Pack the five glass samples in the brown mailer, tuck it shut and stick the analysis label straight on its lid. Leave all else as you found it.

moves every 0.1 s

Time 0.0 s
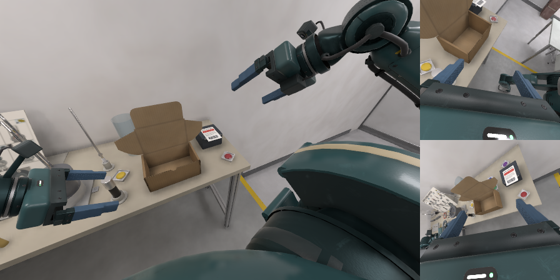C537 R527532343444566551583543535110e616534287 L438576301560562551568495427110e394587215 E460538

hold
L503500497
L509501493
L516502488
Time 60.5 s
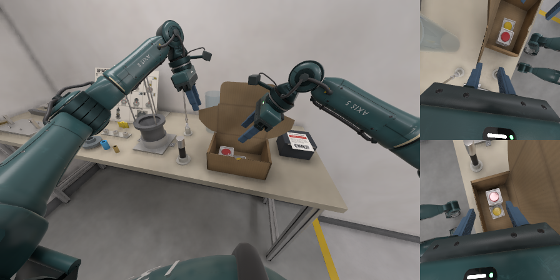C537 R530563345453585523529490595068e603544283 L491553372530595495484500401035e429535322 E513537

R546482499495498499488 L512498527502508507500
R549484504494497498500 L509501518501505504500
R550485505495497498476 L505501509501503502500
R550484506497498498500 L501500504
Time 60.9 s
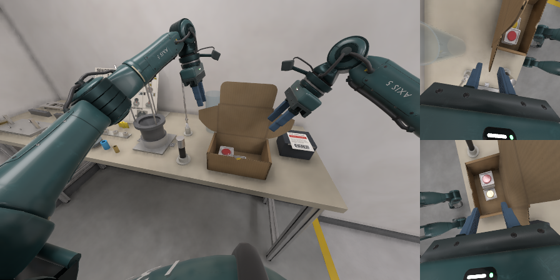C537 R552555347454587515526497597044e609539279 L495553378524597494476500403035e443528323 E513537

R549486509497499497486
R548492515498499497500 L500501501
R546499519498499497500
R537506520499500497500
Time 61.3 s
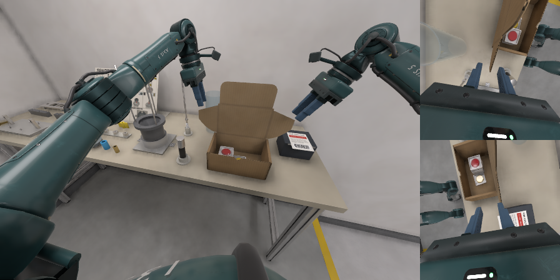C537 R573553353457589511524500597034e608534279 L495553378524597494476500403035e443528323 E513537

R526510519500500497500
R517510513
R509507507500500499500
R504504504
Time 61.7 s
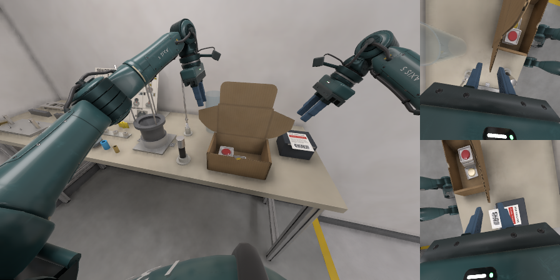C537 R579556357458590511524500597034e605533282 L495553378524597494476500403035e443528323 E513537

hold
hold
hold
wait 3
R500500501 L500500501
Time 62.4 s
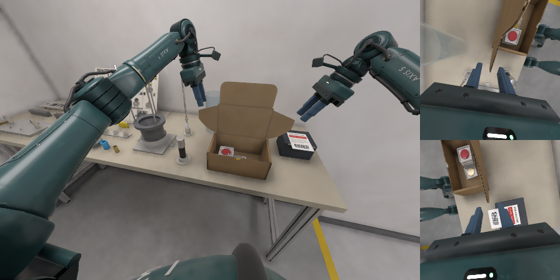C537 R579556358459590511524499597034e605533282 L495553379524597494476500403035e443528323 E513537

hold
hold
hold
R495506499 L502506497500501500500
R490513499499499499500 L503513494
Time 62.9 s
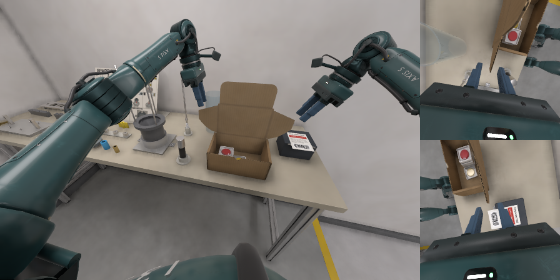C537 R578557358459590511524499597034e605534282 L495554378524597494476500403035e443529323 E513537

R489518500 L504518495500501500500
R489519501 L505520497
R492519501 L504518498
R494515502 L503514499
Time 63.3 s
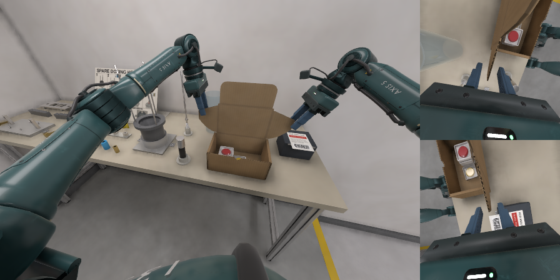C537 R574565358459591510523500597034e605538282 L497562377524597494475500403035e440534324 E513537

R496508501 L502508500
hold
hold
R500500500500500500497 L500499500500500500497
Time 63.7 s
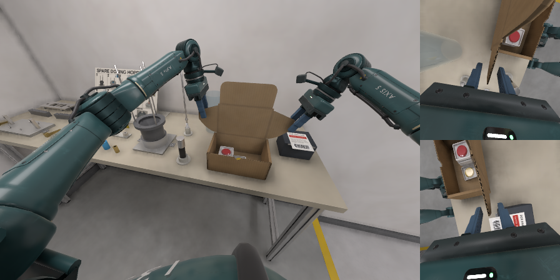C537 R573567359459591510523500597034e605539282 L498564377524597494475500403035e440535324 E513537

hold
R500500500500500500497 L500500500500500500497
hold
R500500500500500500497 L500500500500500500497
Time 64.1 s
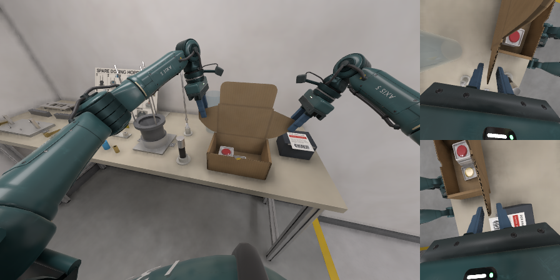C537 R573567359459591510523500597028e605539282 L498564377524597494475500403029e440535324 E513537

hold
R500500500500500500497 L500500500500500500497
hold
R500500500500500500497 L500500500500500500497
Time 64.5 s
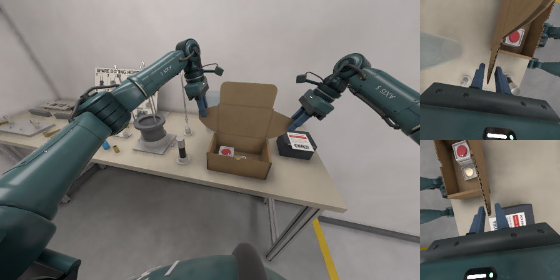C537 R573567359459591510523500597022e605539282 L498564377524597494475500403023e440535324 E513537

hold
R500500500500500500497 L500500500500500500497
hold
R500500500500500500497 L500500500500500500497
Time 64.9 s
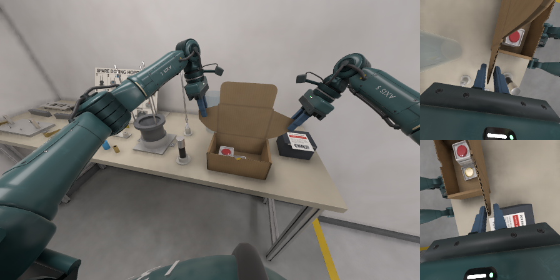C537 R573567359459591510523500597016e605539282 L498564377524597494475500403017e440535324 E513537

hold
R500500500500500500497 L500500500500500500497
hold
R500500500500500500497 L500500500500500500497
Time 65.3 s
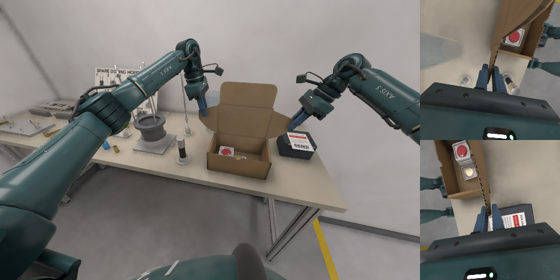C537 R573567359459591510523500597010e605539282 L498564377524597494475500403011e440535324 E513537

hold
R500500500500500500497 L500500499500500500497
hold
hold
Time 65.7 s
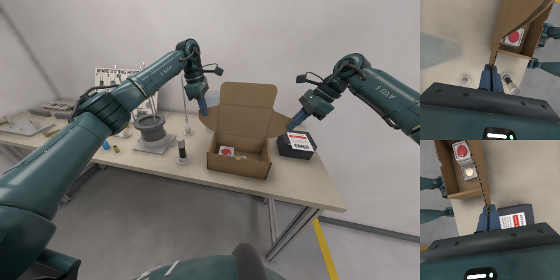C537 R573567359459591510523500597002e605539282 L498564376524597494475500403003e440535324 E513537

hold
R500500498500504500500 L500500499500497500500
R499500496500508500507 L500500497500493500507
R498500493500511500500 L499501495500489500500
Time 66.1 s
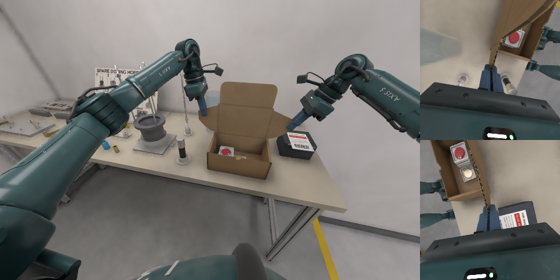C537 R573567357460591513531499595002e607540280 L497564375524597496482500402003e439536324 E513537

R496500491499514501500 L499501494500486500500
R495500491499516501500 L500501493500483500500
R495499491499517500500 L500501492500482500500
R494500491499517500500 L501501492500483500500
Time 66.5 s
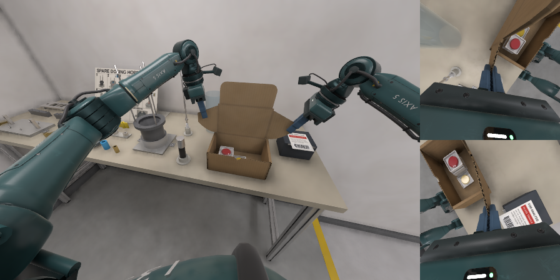C537 R571567353465591523554499584002e613542275 L497564372524597502508500400003e433538323 E513537

R494500491499517501500 L501501492499483500500
R493500491499517501500 L502501492499483500500
R492500492499518500500 L502501492500482500500
R491500493499518500500 L503502492500482500500
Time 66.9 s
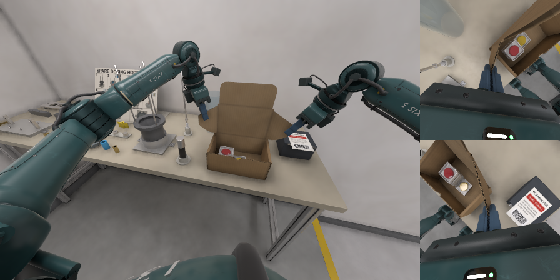C537 R568567350471591531572499569002e617542270 L498564370523597508531500405003e430539323 E513537

R492500493499518501500 L504502493500483500500
R491500494499517501500 L504502493500483500500
R491500495499517501500 L504502493499483500500
R490500495499517501500 L505502494499483500500
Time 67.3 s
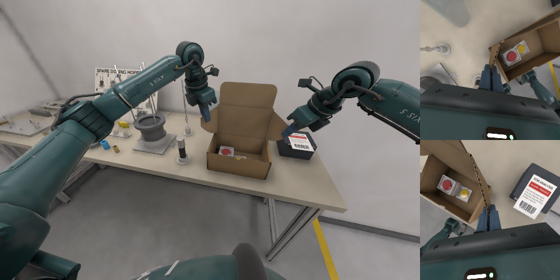C537 R564567347482590538590499544002e618541270 L499563366520597514558500419003e429540322 E513537

R490500495499517501500 L505502494500483500500
R489500496499518500500 L506502494500482500500
R489500497498518500500 L506502495500482500500
R489500498499517501500e492493509 L506502495500483500500
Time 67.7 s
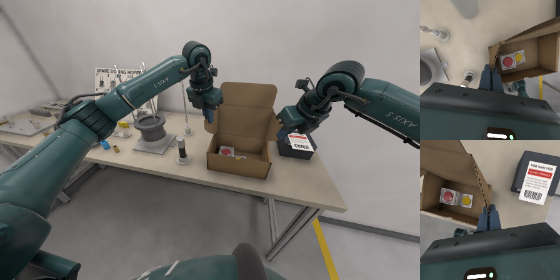C537 R559567346493591542598499518002e615540272 L502563364515597519578500438003e430540323 E513537

R489501499499517501500 L506502495500483500500
R489501499500517501500 L507502495500483500500
R489501498501517501500 L507503495502483499500
R489502498503516500500 L506504495503484499500
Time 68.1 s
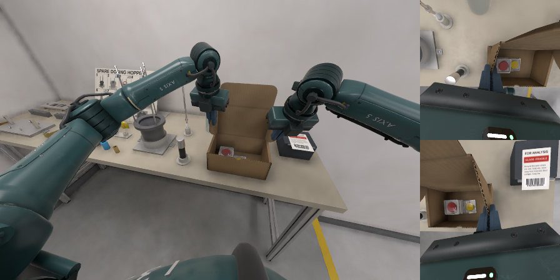C537 R555568345503590544600499494002e611538277 L504564362511597524591500458003e433539323 E513537

R489503498505515500500 L505505494505485498500
R491506497508513500500 L505507493508487497500
R492509496511511499500 L503509491510489496500
R494510495514507498500 L501511491513493496500
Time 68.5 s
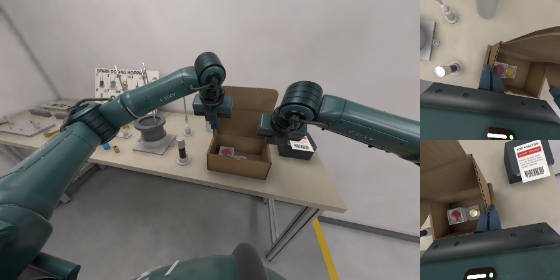C537 R551571344516581556596500472002e608539279 L506566358510591541598499479003e431541323 E513537

R497512494516503497500 L499512491515498496500
R499513494516499497500 L498513492515501496500
R500513494515498496500 L497514493515502497500e483508495
R501511495513497496500e506509493 L497512493513503498500
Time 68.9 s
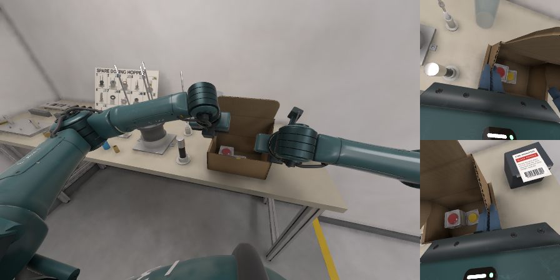C537 R551576341520564575596501474002e611544277 L505570355515577562598499478003e424545321 E513537

R501509497510497496500e506506494 L497510495510503498500
R501507498507497497500 L498509497507502499500
R501506498505498498500 L499507498505501500517
L499505499502501500500
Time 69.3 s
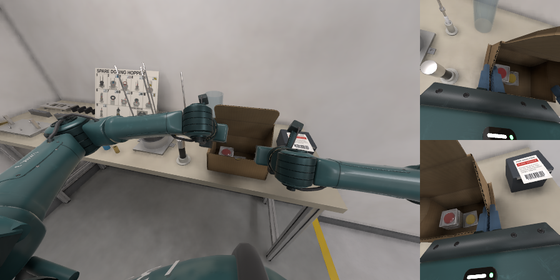C537 R551579340519554582597499477002e612547275 L505574353518569570597500476010e420548320 E513537

hold
hold
hold
hold
L499493494
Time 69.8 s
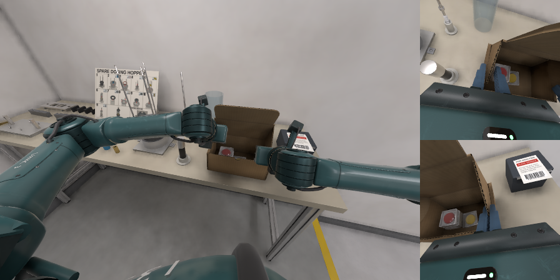C537 R551579340519555581597499477002e613547275 L504574353518570569597499475020e420548319 E513537

L497486487500501500500
L497479481499504501500
L497473477499507502500
L499470477498512503500
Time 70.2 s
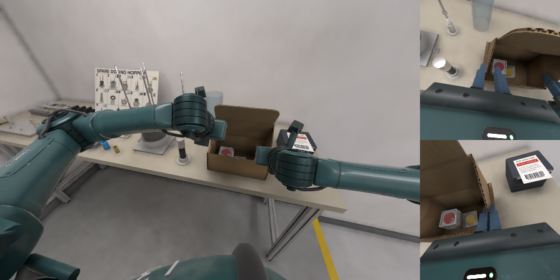C537 R551579340519555581597499477002e613547275 L503565345521570568595500469020e418544319 E513537

L502470480497516504500
L506471484497517504500
L509472487498518504500
L511473490498518504500
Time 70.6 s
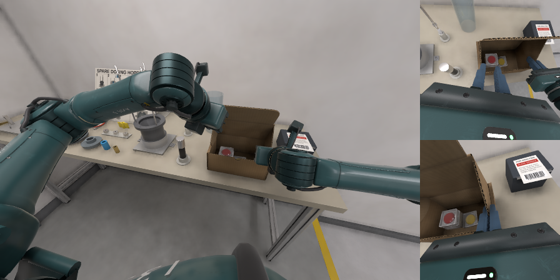C537 R551579340519555581597499477002e613547275 L505552338533574558584505446020e417537319 E513537

L513475492497518504510
L514476495497518504500
L515477498498518504521
L516480500498517504500
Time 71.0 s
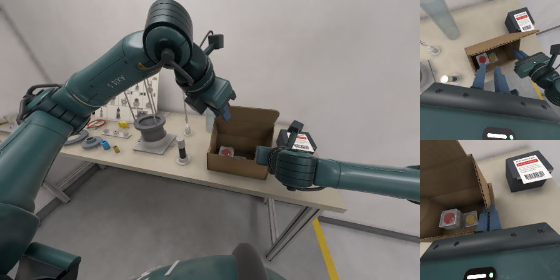C537 R551579340520555581597499477002e613547275 L511541335543579544565507424020e421532320 E513537

L516482503497517504532
L516485507498518504500
L517487510498518504527
L517490513498518504500
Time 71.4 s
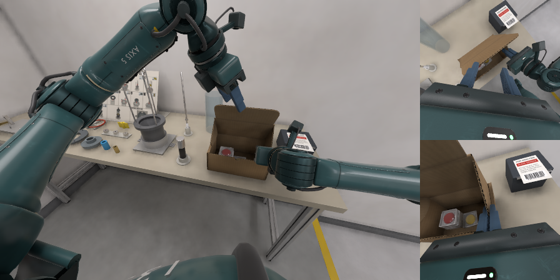C537 R551579340520555581597499477002e613547275 L519534338547583528541507409054e428528321 E513537

L518492516498518503516
L518496519498518503500
L518499521498517504500
L518502521498517504500
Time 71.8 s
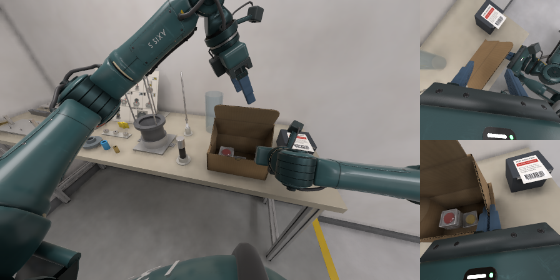C537 R551579340520555581597499477002e613547275 L527532345548587511514505401070e440526323 E513537

L518504521498518503500
L517509520499518504500
L516512517499517504500
L514514513499514503500
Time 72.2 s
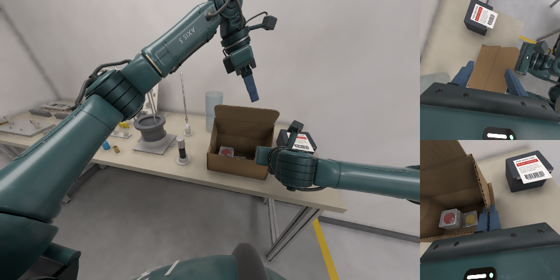C537 R551579340520555581597499477002e613547275 L534536353544590495486501401070e454524322 E513537

L510515510500511502500
L505513506500507502500
L502509502500503501500
L499508495
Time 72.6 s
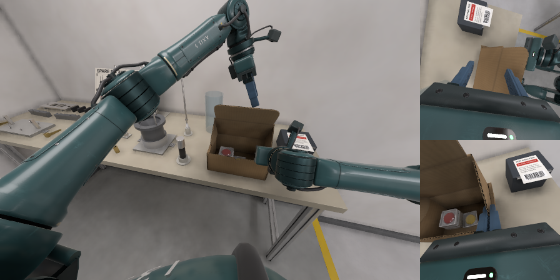C537 R551579340520555581597499477002e612547275 L537542356540591489474500403070e461525321 E513537

L497510489
L496514485
L496518483
L497522485
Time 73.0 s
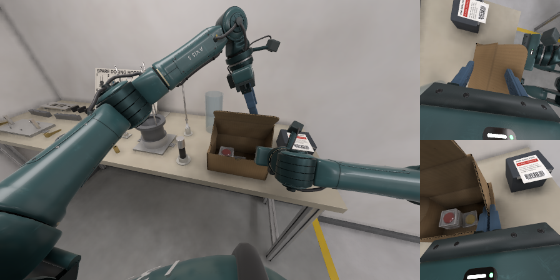C537 R551580340520555582597499477002e613548275 L536547350541591490475501403070e454531323 E513537

L498525489
L498527492
L499526495
L500526501500501501500
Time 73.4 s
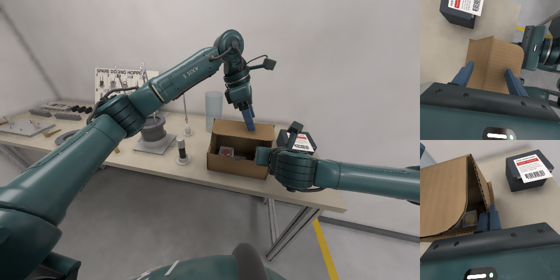C537 R551580340519555581597499477002e613548275 L535556346541590490475501403070e449538324 E513537

L502525507
L502522510
L502517509
L501510507
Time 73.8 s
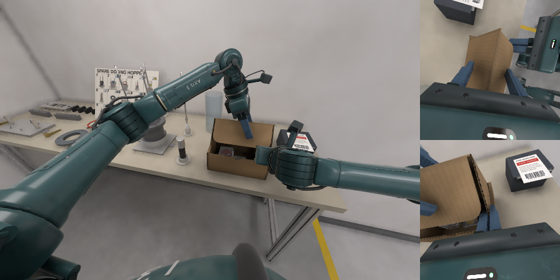C537 R551579340519555581597499477002e613547275 L536565349541591489474500403070e450541324 E513537

L501504503
hold
L500501501500500500497
hold
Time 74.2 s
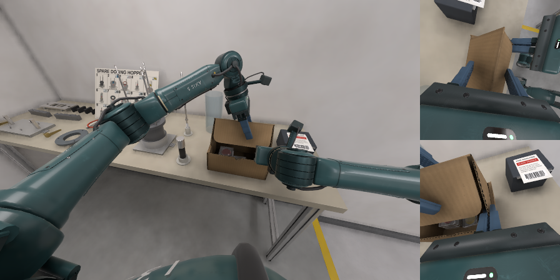C537 R551579340520555581597499477002e613547275 L536566350540591488474499403067e450542324 E513537

L501501501501499500497
hold
L500501501501500500497
hold
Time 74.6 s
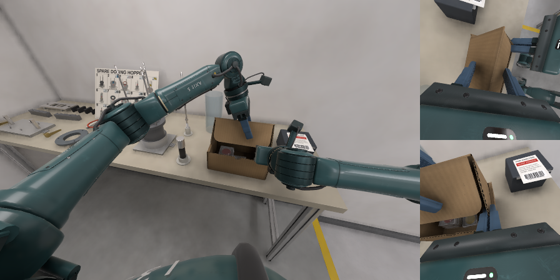C537 R551579340520555581597499477002e612547275 L536566350540591489475500403062e450542324 E513537

L500500501500500500497
hold
L500500501500500500497
hold
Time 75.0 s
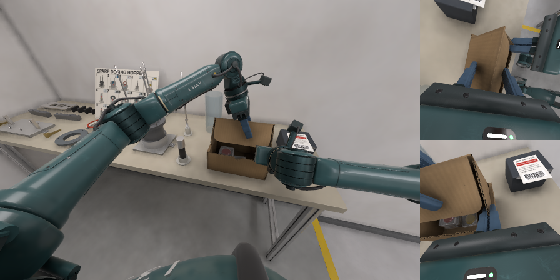C537 R551579340520555581597499477002e612547275 L536566350540591489475499403057e450542324 E513537

L500500500501500500497
hold
L501500500500500499497
hold
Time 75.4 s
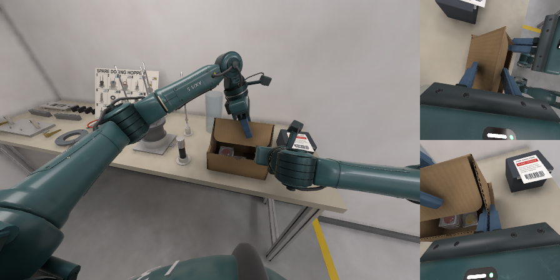C537 R551579340520555581597499477002e612547275 L536566350541591490475500403052e450542324 E513537

L501500500500500500497
hold
hold
hold
R500500500500499500514
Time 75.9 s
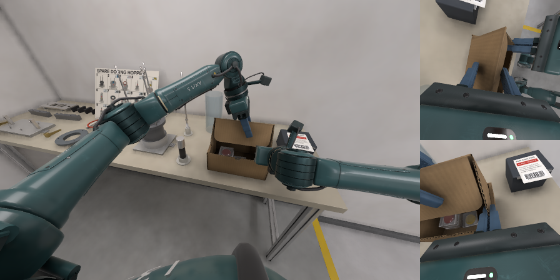C537 R551579340520555581597499477002e613547275 L536566350541591490475500403050e450542324 E513537

hold
L500500499500500500504
hold
R499499496500501501500 L499502500501500499500
